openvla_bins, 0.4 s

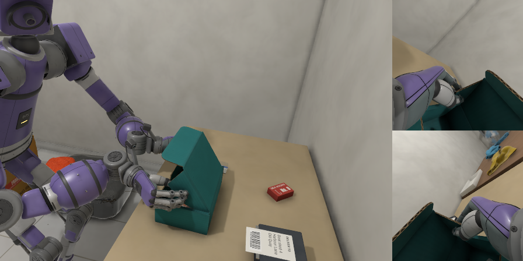R -34 164 701, 98 14 13, 5 46 -89, 0, tips 15 39 124, 17 52 125, 4 52 125, -13 51 121. L 15 73 897, 81 42 -40, -55 36 -75, 0, tips 17 -41 124, 25 -54 125, 5 -54 125, -12 -54 121. Base. Camera 591, 8 -89 -45

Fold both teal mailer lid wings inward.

128 128 128 128 128 127 0 128 128 128 128 128 128 128 128 128 128 128 128 128 129 128 127 130 128 0 128 128 128 128 128 128 128 128 128 128 128 128 128 128 128
